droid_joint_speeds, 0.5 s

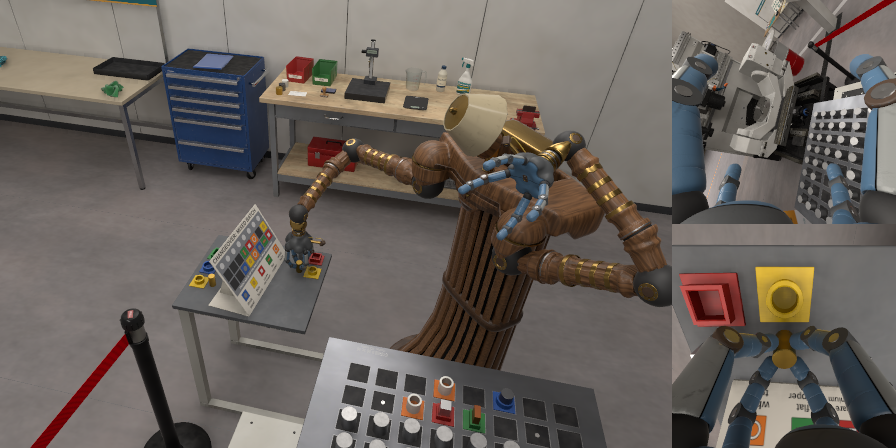R joints 82 85 -112 111 -103 71 -154, 534 -504 828, 0 0 -100, 99 12 0, 27, tips 0 -23 178, 24 0 179, -1 23 178, -23 0 178. L joints 98 112 1 131 -76 100 -39, 336 337 1656, 95 16 -28, 10 -97 -22, 195, tips 0 110 179, 110 0 179, 0 -110 179, -110 0 179. Torso joints 331. Base. Camera 1163 1062 2346, -37 -71 -61, -90 44 3

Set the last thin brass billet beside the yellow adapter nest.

[0.01, 0.06, 0.05, 0.05, 0.06, 0.03, 0.01, 0.71, 0.000, -0.034, 0.004, 0.034, 0.000, 0.002, 0.000, 0.036, 0.002, -0.035, 0.000, 0.004, 0.00, 0.00, 0.00, 0.00, 0.00, 0.00, 0.00, 0.00, 0.000, 0.000, 0.000, 0.000, 0.000, 0.000, 0.000, 0.000, 0.000, 0.000, 0.000, 0.000, 0.000, 0.000, 0.000, 0.000]
